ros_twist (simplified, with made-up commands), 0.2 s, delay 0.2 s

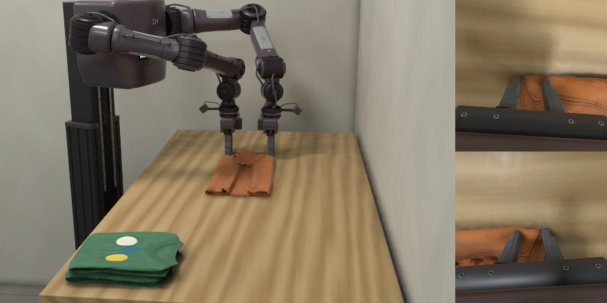R 337 159 815, 1 -5 -100, -36 93 -5, 34. L 476 202 815, 2 -5 -100, 33 -94 6, 34. Base. Camera 1253 -1672 1393, -43 86 -27, 90 45 -1

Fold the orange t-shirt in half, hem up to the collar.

right_twist: {linear: {x: 0.001, y: -0.016, z: 0.000}, angular: {x: -0.03, y: 0.00, z: 0.00}}
right_gripper: {position: 0.014}
left_twist: {linear: {x: 0.003, y: -0.013, z: -0.004}, angular: {x: -0.02, y: 0.01, z: 0.00}}
left_gripper: {position: 0.016}
cmd_vel: {linear: {x: 0.000, y: 0.000}, angular: {z: 0.00}}
